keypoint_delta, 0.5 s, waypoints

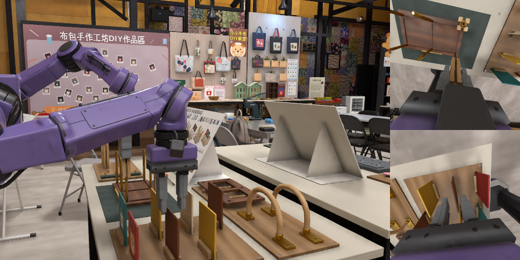R -46 241 640, 0 100 0, -93 0 -36, 30. L -208 202 958, 0 100 0, 36 0 -93, 27. Base. Camera 363, 0 14 99, 100 0 0

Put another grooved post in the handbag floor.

R500500500 L500573500497501508504501490 B500500500
